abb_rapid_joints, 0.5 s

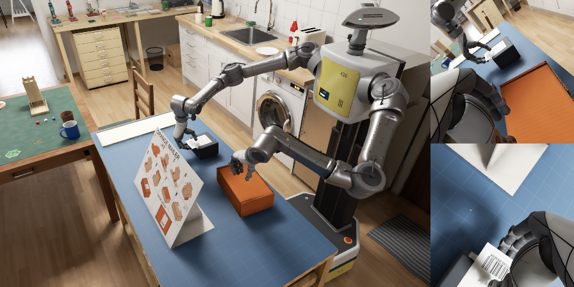R joints 64 41 -61 65 75 -85 28, 711 -288 83, -61 -6 -79, 79 7 -61, 36, tips 15 26 134, 24 78 135, 6 79 136, -12 79 131. L joints 51 42 -39 101 84 -75 -27, 645 113 169, 0 -2 -100, -14 99 -2, 30, tips 15 -27 134, 25 -74 136, 7 -74 136, -11 -74 131. Torso joints 804. Base. Camera 1136 895 992, -34 -73 -59, -90 43 -1
T_ROB_R: MoveAbsJ [63.9,41.1,-61.4,65.0,75.5,-85.5,28.3], vmax, fine, tool0;
T_ROB_R: g_MoveTo 35.7;
T_ROB_R: Set_thumb [14.6,26.5,133.9];
T_ROB_R: Set_index [24.4,78.1,135.1];
T_ROB_R: Set_middle [6.4,78.7,135.7];
T_ROB_R: Set_ring [-11.7,79.1,131.5];
T_ROB_L: MoveAbsJ [51.1,42.5,-39.3,101.2,84.4,-74.5,-26.7], vmax, fine, tool0;
T_ROB_L: g_MoveTo 30.4;
T_ROB_L: Set_thumb [14.7,-27.1,134.3];
T_ROB_L: Set_index [24.7,-73.9,135.6];
T_ROB_L: Set_middle [6.6,-73.6,135.5];
T_ROB_L: Set_ring [-11.0,-74.4,131.3];
Set_torso [804.2];
Set_base [0.0,0.0,0.0];

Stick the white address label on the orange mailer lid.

T_ROB_R: MoveAbsJ [64.1,41.7,-60.9,66.1,75.9,-86.3,28.8], vmax, fine, tool0;
T_ROB_R: g_MoveTo 22.2;
T_ROB_R: Set_thumb [15.9,33.1,133.8];
T_ROB_R: Set_index [24.8,69.8,135.1];
T_ROB_R: Set_middle [6.4,68.7,135.1];
T_ROB_R: Set_ring [-11.7,69.4,131.5];
T_ROB_L: MoveAbsJ [51.2,42.5,-39.3,101.0,84.4,-74.5,-26.8], vmax, fine, tool0;
T_ROB_L: Set_thumb [15.2,-27.2,134.3];
Set_base [-0.1,0.0,0.0];
